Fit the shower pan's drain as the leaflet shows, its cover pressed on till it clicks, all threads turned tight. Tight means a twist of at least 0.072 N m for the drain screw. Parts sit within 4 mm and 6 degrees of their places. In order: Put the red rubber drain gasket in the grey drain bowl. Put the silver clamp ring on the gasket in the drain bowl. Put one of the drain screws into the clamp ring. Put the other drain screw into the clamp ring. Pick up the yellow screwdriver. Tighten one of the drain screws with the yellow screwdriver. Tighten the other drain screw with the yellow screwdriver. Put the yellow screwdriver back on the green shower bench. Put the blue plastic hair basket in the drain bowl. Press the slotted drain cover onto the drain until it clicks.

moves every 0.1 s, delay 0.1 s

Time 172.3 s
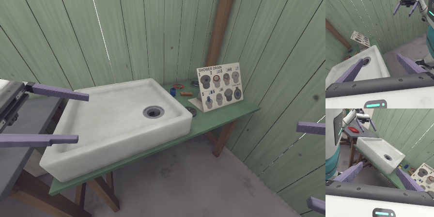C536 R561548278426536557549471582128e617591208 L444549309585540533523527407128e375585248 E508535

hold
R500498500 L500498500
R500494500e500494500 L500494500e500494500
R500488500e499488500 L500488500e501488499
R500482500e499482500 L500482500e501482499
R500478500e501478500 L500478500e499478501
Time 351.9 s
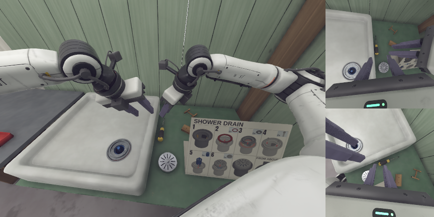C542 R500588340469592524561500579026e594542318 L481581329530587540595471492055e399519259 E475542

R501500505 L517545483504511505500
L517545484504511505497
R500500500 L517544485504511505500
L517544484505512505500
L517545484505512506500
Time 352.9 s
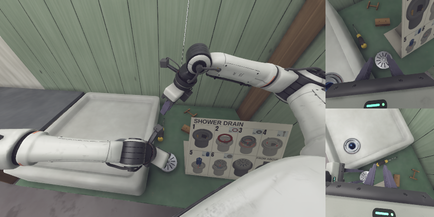C542 R501588342469592524561500579026e594542318 L500631311530586542585496448052e411542269 E475542

L509523492503506503500
L504513496502504501500
L502505498
hold
hold
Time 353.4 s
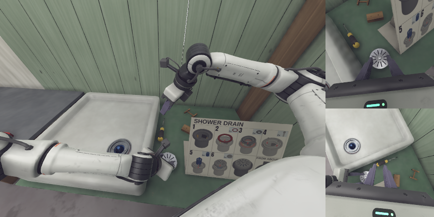C542 R501588342469592524561500579026e594542318 L504640308530585542581500441052e415551271 E475542

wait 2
L501504504500500500490e505498502
L503509508500500500482e509502503
L505514509
L504516508
L503514505
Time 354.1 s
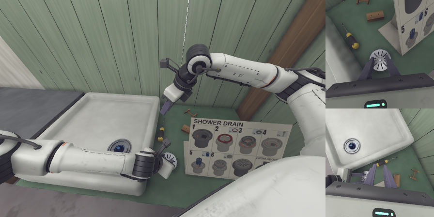C542 R501588342469592524561500579026e594542318 L505644311530585542581500441034e418552271 E475542

L501513502
L500511501
L500509501
L501505500
hold
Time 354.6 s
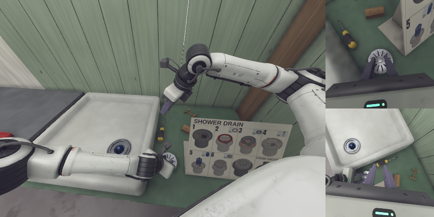C542 R501588342469592524561500579026e594542318 L506650313530585542581500441034e420558271 E475542

hold
L500500500499500500466
hold
hold
hold
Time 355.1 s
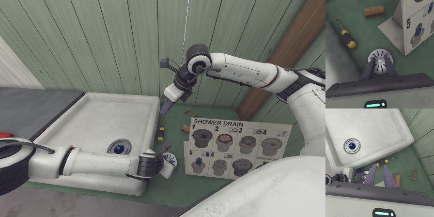C542 R501588342469592524561500579026e594542318 L506651312531586541581500441034e420558271 E475542

hold
hold
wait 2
L500492500
L500482500
L499471501500498499500e494480502
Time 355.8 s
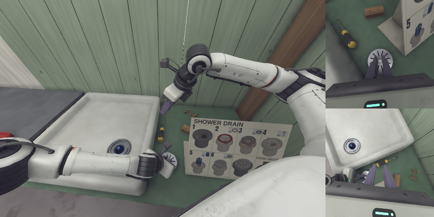C542 R501588342469592524561500579026e594542317 L506649312530586542581500441017e420557271 E475542

L498463501500496497500e489476500
L497455501499494495500e487475498
L496452502498492493500e483476495
L488454503498490494500e479477492
Re501501500 L479458503499488496500e478477490
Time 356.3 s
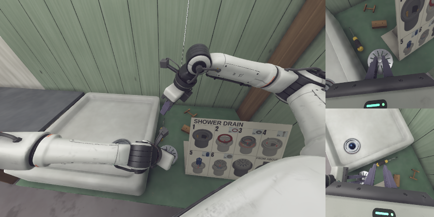C542 R501588342469592524561500579026e594542317 L504628313533584543586493449017e413545271 E475542

L467470503500487499500e476481487
L456482503500486502500e476486485
L450493503500486504500e476490484
L448500503501487505500e479493484
L447503502501488505500e478494482
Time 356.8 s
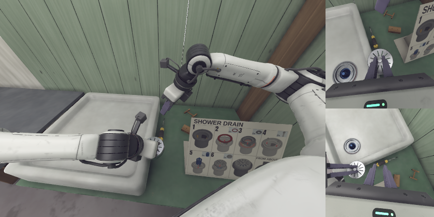C542 R501588342469592524561500579026e594542317 L484614315522584550596492472017e400535263 E475542

L447503501500490505500
L449503500500492504500
L450505499499494503500
L454507498e477498472
L460507498499499500500e479497472
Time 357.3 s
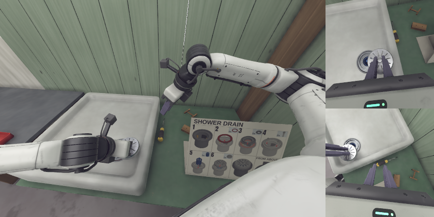C542 R501588342469592524561500579026e594542317 L453616315506585552599500489017e384533247 E475542

L470504498e485498478
L480503499499500501500
L490502499
hold
hold
